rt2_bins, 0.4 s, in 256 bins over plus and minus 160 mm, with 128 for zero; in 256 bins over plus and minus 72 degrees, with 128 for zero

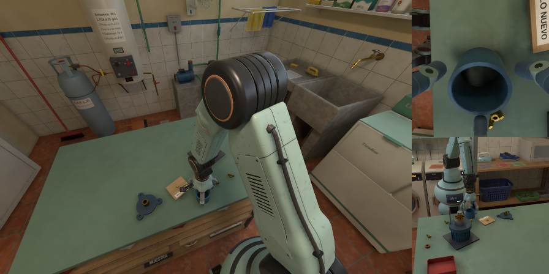R 349 83 877, -1 0 -100, 93 -36 0, 86, tips 0 -51 147, 44 25 146, -44 25 146. Base. Camera 44 182 1573, 66 -25 -71, -35 -94 0

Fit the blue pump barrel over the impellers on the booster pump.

0 128 128 121 128 128 128 100 128 128 128 128 128 128 128 128 128 128 128 128
